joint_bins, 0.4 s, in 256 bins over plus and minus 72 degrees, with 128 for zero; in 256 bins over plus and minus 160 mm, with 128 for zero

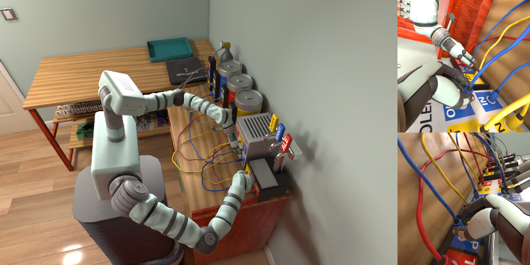R joints 56 44 -50 88 86 -55 -37, 582 -100 51, 46 -2 -89, 5 100 0, 10, tips 13 27 104, 21 49 106, 6 50 105. L joints 72 42 -57 87 97 -60 -32, 586 41 132, 42 -1 -91, 4 100 0, 9, tips 12 -28 104, 20 -49 105, 4 -50 104. Torso joints 236. Base. Camera 206 -700 1114, 16 67 -72, 97 -23 -1

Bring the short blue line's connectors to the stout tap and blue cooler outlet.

130 125 128 121 132 128 122 0 129 130 127 127 127 128 128 127 128 129 125 129 120 131 127 123 0 128 128 128 128 128 128 128 128 128 128 128 128 128
